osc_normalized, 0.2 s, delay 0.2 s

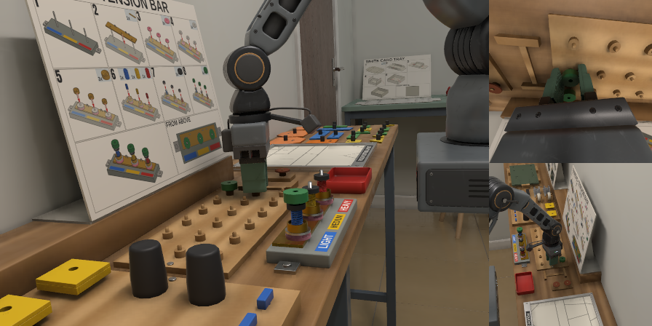R 435 212 23, -1 0 -100, -24 97 0, 27. Camera 182 906 202, 36 -91 -19, -93 -35 -8

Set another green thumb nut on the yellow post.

[-0.020, 0.025, 0.122, -0.001, -0.001, 0.118, 0.55]
